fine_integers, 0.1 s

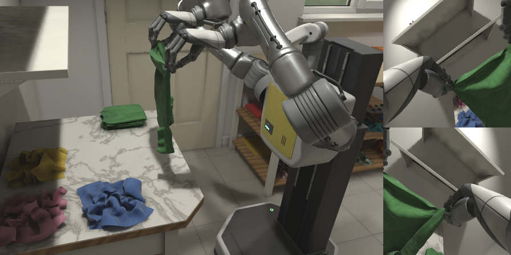R 542 -135 1164, 57 -1 -82, 82 -2 57, 0, tips 18 47 132, 25 62 135, 6 59 134, -11 57 131. L 549 79 1164, 57 -6 -82, -82 7 -57, 0, tips 18 -48 133, 25 -61 136, 6 -55 133, -11 -53 132. Base. Camera 781 905 1457, -29 -82 -49, -95 31 5
54159,-13547,116410,18967,18521,5762,0,1824,4744,13181,2477,6187,13484,628,5916,13377,-1100,5685,13149,54908,7905,116438,-18039,19637,-6246,0,1833,-4848,13260,2544,-6118,13639,604,-5500,13337,-1104,-5303,13163,0,0,0

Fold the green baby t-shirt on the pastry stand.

54166,-13543,116409,18965,18519,5765,0,1830,5858,12742,2275,5223,13141,615,5728,13252,-1102,5679,13150,54953,7855,116463,-17974,19589,-6268,0,1935,-6261,12660,2229,-4618,13038,598,-5409,13322,-1105,-5298,13164,0,3,2
